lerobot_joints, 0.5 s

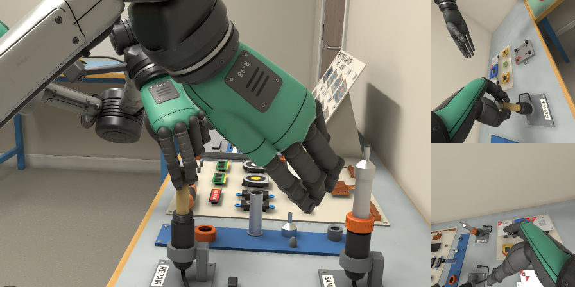R joints 66 62 -22 110 -96 85 -101, 537 -227 271, 4 75 -66, 88 -34 -33, 96, tips 15 -12 123, 21 106 124, 4 106 125, -13 107 122, -28 104 102. L joints 71 30 -48 125 61 -89 0, 446 -2 164, 26 8 -96, -34 94 -1, 11, tips 15 -32 124, 24 -57 125, 6 -58 125, -10 -42 56, -22 -41 51. Torso joints 180. Camera 479 -702 402, 2 96 -26, 100 -2 2
{"right_j1.pos": 66.1, "right_j2.pos": 62.1, "right_j3.pos": -21.8, "right_j4.pos": 109.7, "right_j5.pos": -95.7, "right_j6.pos": 85.2, "right_j7.pos": -100.6, "right_grip.pos": 100, "right_thumb_x.pos": 14.9, "right_thumb_y.pos": -12.0, "right_thumb_z.pos": 123.1, "right_index_x.pos": 21.1, "right_index_y.pos": 105.6, "right_index_z.pos": 124.2, "right_middle_x.pos": 3.9, "right_middle_y.pos": 106.3, "right_middle_z.pos": 125.3, "right_ring_x.pos": -12.6, "right_ring_y.pos": 106.7, "right_ring_z.pos": 121.6, "right_little_x.pos": -28.1, "right_little_y.pos": 104.4, "right_little_z.pos": 102.2, "left_j1.pos": 71.5, "left_j2.pos": 30.3, "left_j3.pos": -47.7, "left_j4.pos": 125.0, "left_j5.pos": 61.1, "left_j6.pos": -89.0, "left_j7.pos": 0.1, "left_grip.pos": 11, "left_thumb_x.pos": 15.1, "left_thumb_y.pos": -31.6, "left_thumb_z.pos": 124.3, "left_index_x.pos": 24.1, "left_index_y.pos": -56.8, "left_index_z.pos": 125.4, "left_middle_x.pos": 6.2, "left_middle_y.pos": -58.5, "left_middle_z.pos": 125.2, "left_ring_x.pos": -9.7, "left_ring_y.pos": -42.4, "left_ring_z.pos": 56.1, "left_little_x.pos": -21.8, "left_little_y.pos": -41.4, "left_little_z.pos": 51.0, "t1.pos": 179.8}

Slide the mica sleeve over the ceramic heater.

{"right_j1.pos": 66.1, "right_j2.pos": 62.1, "right_j3.pos": -21.8, "right_j4.pos": 109.7, "right_j5.pos": -95.7, "right_j6.pos": 85.2, "right_j7.pos": -100.6, "right_grip.pos": 100, "right_thumb_x.pos": 14.9, "right_thumb_y.pos": -12.0, "right_thumb_z.pos": 123.1, "right_index_x.pos": 21.1, "right_index_y.pos": 105.6, "right_index_z.pos": 124.2, "right_middle_x.pos": 3.9, "right_middle_y.pos": 106.3, "right_middle_z.pos": 125.3, "right_ring_x.pos": -12.6, "right_ring_y.pos": 106.7, "right_ring_z.pos": 121.6, "right_little_x.pos": -28.1, "right_little_y.pos": 104.3, "right_little_z.pos": 102.2, "left_j1.pos": 71.6, "left_j2.pos": 30.2, "left_j3.pos": -47.6, "left_j4.pos": 124.9, "left_j5.pos": 61.2, "left_j6.pos": -89.1, "left_j7.pos": 0.1, "left_grip.pos": 18, "left_thumb_x.pos": 14.7, "left_thumb_y.pos": -27.6, "left_thumb_z.pos": 124.5, "left_index_x.pos": 24.4, "left_index_y.pos": -61.1, "left_index_z.pos": 125.4, "left_middle_x.pos": 6.4, "left_middle_y.pos": -61.1, "left_middle_z.pos": 125.1, "left_ring_x.pos": -9.8, "left_ring_y.pos": -42.6, "left_ring_z.pos": 55.8, "left_little_x.pos": -21.5, "left_little_y.pos": -41.4, "left_little_z.pos": 51.0, "t1.pos": 179.8}
